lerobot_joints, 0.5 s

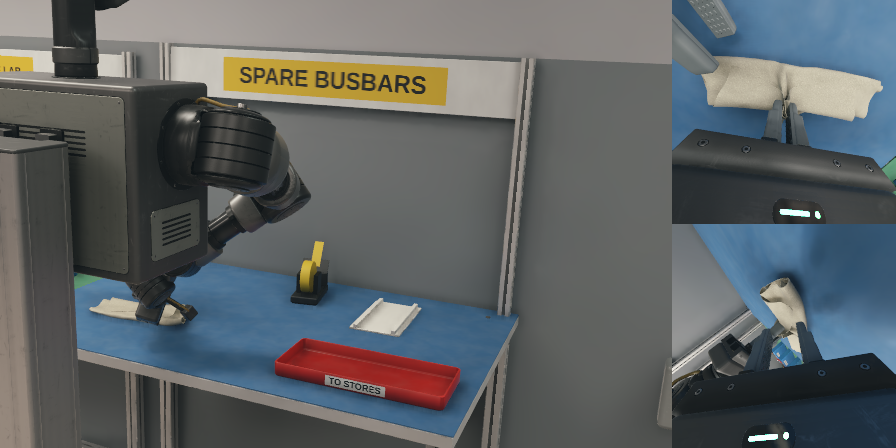R joints 73 -14 -132 95 -9 -73 57, 454 163 939, 73 45 -51, -58 0 -82, 34. L joints 76 30 -100 89 -74 -12 149, 518 239 920, -1 1 -100, -1 100 1, 7. Torso joints 880. Base. Camera -820 -798 1514, 89 38 -23, 40 -92 4
{"right_j1.pos": 73.0, "right_j2.pos": -13.5, "right_j3.pos": -131.9, "right_j4.pos": 94.7, "right_j5.pos": -9.0, "right_j6.pos": -73.1, "right_j7.pos": 57.5, "right_grip.pos": 31, "left_j1.pos": 76.0, "left_j2.pos": 30.2, "left_j3.pos": -99.7, "left_j4.pos": 88.9, "left_j5.pos": -73.6, "left_j6.pos": -11.8, "left_j7.pos": 148.6, "left_grip.pos": 7, "t1.pos": 880.2, "forward.pos": 0.0, "left.pos": 0.0, "turn_left.pos": 0.0}

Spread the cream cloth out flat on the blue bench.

{"right_j1.pos": 73.0, "right_j2.pos": -13.5, "right_j3.pos": -131.9, "right_j4.pos": 94.7, "right_j5.pos": -8.9, "right_j6.pos": -73.1, "right_j7.pos": 57.5, "right_grip.pos": 31, "left_j1.pos": 77.4, "left_j2.pos": 30.2, "left_j3.pos": -98.9, "left_j4.pos": 89.3, "left_j5.pos": -75.1, "left_j6.pos": -10.7, "left_j7.pos": 149.0, "left_grip.pos": 7, "t1.pos": 880.3, "forward.pos": 0.0, "left.pos": 0.0, "turn_left.pos": 0.0}
